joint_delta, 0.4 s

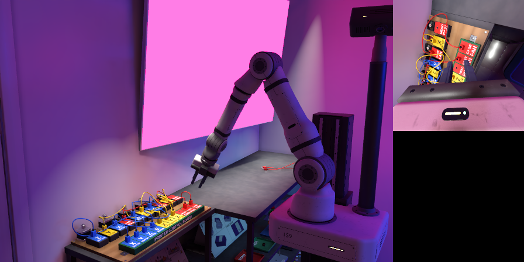R joints 93 23 128 85 -2 -21, 29 -510 156, -5 -48 -88, -41 81 -42, 25. Torso joints 557. Base. Camera 1260 349 654, -81 -56 -18, -57 82 0

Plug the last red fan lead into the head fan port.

R614522460444627614500 B500500500
